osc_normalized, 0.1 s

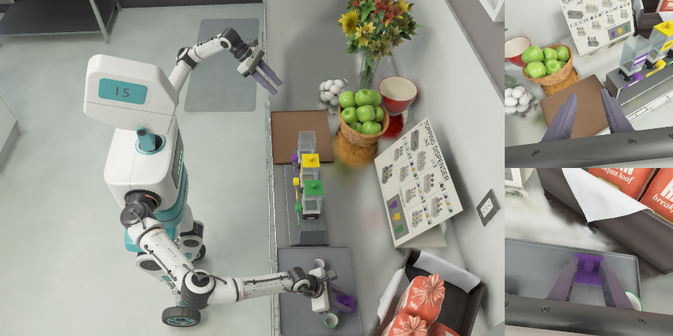R 704 -414 948, 66 0 -75, -1 -100 0, 40. L 499 337 1241, 67 -27 -69, -37 -93 0, 45. Base. Camera 442 -866 2283, -3 61 -79, 100 0 -4

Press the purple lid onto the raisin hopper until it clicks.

[0.000, 0.000, 0.000, 0.000, 0.000, 0.000, 0.99, 0.000, 0.000, 0.000, 0.000, 0.000, 0.000, 0.30, 0.000, 0.000, 0.000]
